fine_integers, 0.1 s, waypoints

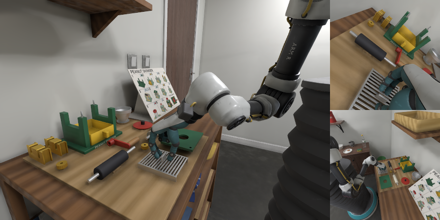R 290 -369 45, 0 0 -100, 50 -86 0, 22, tips 15 29 125, 23 66 125, 7 66 125, -10 40 66, -22 39 60. Base. Camera 507 -39 303, -53 -80 -29, -84 54 2
28971,-36888,4544,-30310,-8201,-66,2197,1514,2860,12480,2338,6555,12512,658,6560,12507,-988,4026,6612,-2164,3893,5978,0,0,0

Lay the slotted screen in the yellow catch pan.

28999,-36873,4569,-30401,-8199,65,1035,1514,3560,12380,2338,6155,12512,658,6060,12507,-1071,4026,6611,-2061,3874,5908,-30,6,-3
